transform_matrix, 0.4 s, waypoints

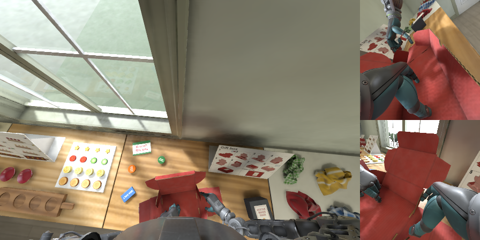R 16 -148 72, -10 42 -90, 93 37 7, 50, tips 15 3 124, 15 91 126, 6 43 74, -10 40 66. L -42 50 17, 16 6 -99, -37 93 0, 49, tips 16 -1 124, 12 -86 125, 6 -43 73, -10 -40 65. Base. Head 0 69. Camera 216 0 963, 36 0 -93, 0 -100 0
right matrix: -0.363 0.927 -0.099 0.016 0.829 0.369 0.421 -0.148 0.427 0.070 -0.902 0.072; gripper: 0.050; thumb: 0.015 0.003 0.124; index: 0.015 0.091 0.126; middle: 0.006 0.043 0.074; ring: -0.010 0.040 0.066
left matrix: -0.916 -0.367 0.161 -0.042 -0.362 0.930 0.060 0.050 -0.171 -0.004 -0.985 0.017; gripper: 0.049; thumb: 0.016 -0.001 0.124; index: 0.012 -0.086 0.125; middle: 0.006 -0.043 0.073; ring: -0.010 -0.040 0.065
base: 0.000 0.000 0.000
head: 0.000 1.199

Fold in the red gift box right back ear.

right matrix: -0.364 0.930 0.057 0.014 0.862 0.313 0.399 -0.104 0.354 0.194 -0.915 0.066; gripper: 0.049; thumb: 0.016 0.003 0.124; index: 0.016 0.090 0.125
left matrix: -0.919 -0.360 0.157 -0.041 -0.353 0.933 0.073 0.052 -0.173 0.012 -0.985 0.008; gripper: 0.050; thumb: 0.015 -0.003 0.124; index: 0.015 -0.090 0.125; ring: -0.010 -0.040 0.064
head: 0.002 1.184
